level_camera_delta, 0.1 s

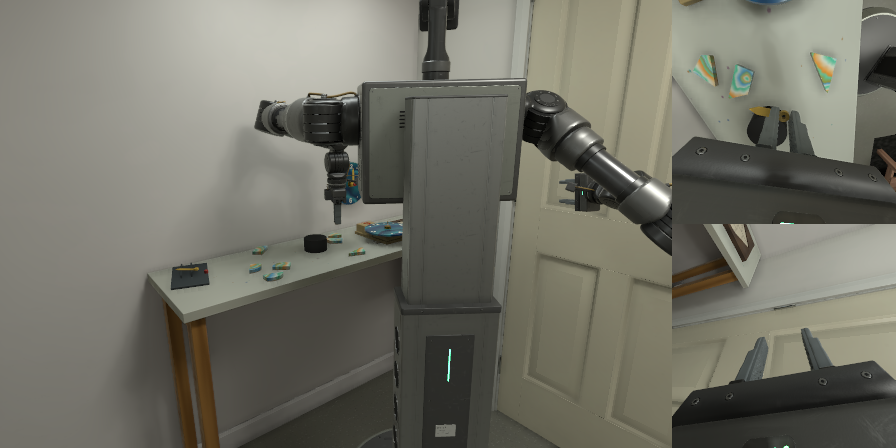R 708 270 1316, -17 17 97, -4 -98 17, 48. L -3 393 1491, -1 100 0, 16 0 -99, 15. Base. Camera 504, -1 26 96, 100 2 0

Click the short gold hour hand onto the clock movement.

R500500500 L552499527501537500497 B500500500
